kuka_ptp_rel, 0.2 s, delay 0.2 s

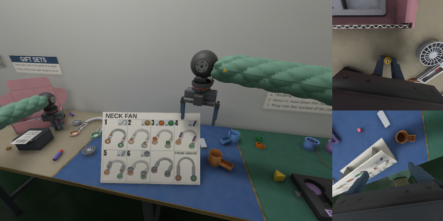R joints 102 20 -84 108 -77 96 -91, 632 111 266, 0 0 -100, 0 -100 0, 110. L joints 17 85 -18 68 86 -86 19, 583 996 16, 0 0 -100, 64 -77 0, 20. Torso joints 564. Base. Camera 145 43 550, 82 34 -46, 38 -92 0

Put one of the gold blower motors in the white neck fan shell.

L: PTP_REL {A1 -0.09, A2 0.11, A3 -0.04, A4 0.06, A5 0.15, A6 0.07, A7 0.02}
L: GRIP(0.0)
